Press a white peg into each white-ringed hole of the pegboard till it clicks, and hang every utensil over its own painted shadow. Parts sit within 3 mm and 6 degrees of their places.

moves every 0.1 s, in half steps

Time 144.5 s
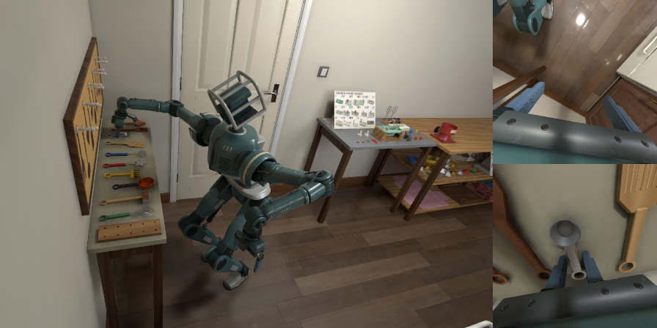C533 R337738649480598495527500404030e421691672 L534728435501600499565499424110e596656475

hold
hold
R500500500
hold
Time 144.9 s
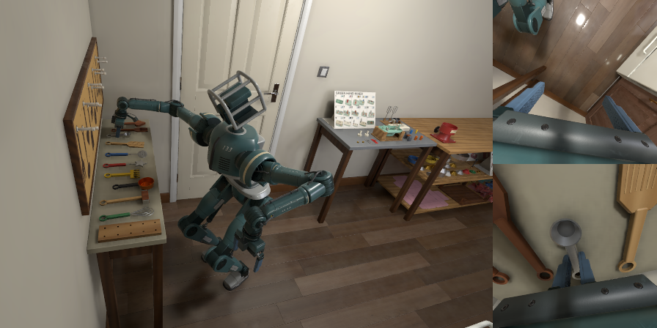C533 R337738649480598495527500404015e421691672 L534728435501600499565499424110e596656475

hold
R500486500
R500470500
R500450498499500506500
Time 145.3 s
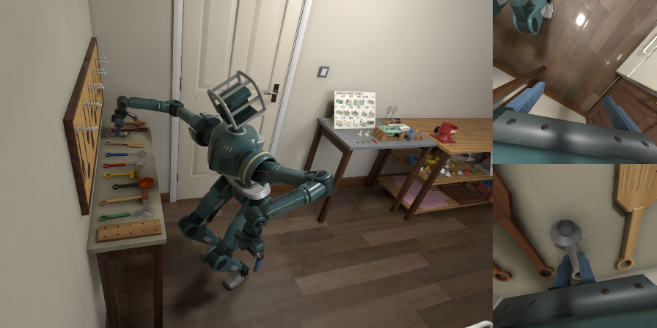C533 R337736649480598494527500404015e420690672 L534728435501600499565499424110e596656475

R500440498497500513500
R500432498491500524500
R501428496487502535500
R507422492485502546500
